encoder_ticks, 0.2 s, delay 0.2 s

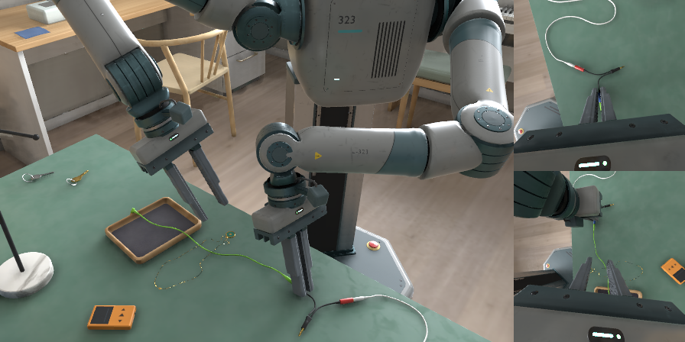R joints -8 121 -15 133 -57 33 -8, 410 -373 129, 16 39 -90, 50 -83 -27, 36. L joints 75 -17 -89 81 59 -103 131, 520 -223 18, 29 14 -95, 57 -82 6, 8. Torso joints 623. Base. Camera 1064 -380 654, -81 11 -57, 14 99 0
1957,3424,1878,3559,1396,2420,1958,36,2902,1852,1034,2971,2716,877,3536,8,623,0,0,2048

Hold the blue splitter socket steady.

1955,3426,1879,3559,1394,2420,1959,36,2905,1853,1028,2970,2721,884,3539,0,624,0,0,2048
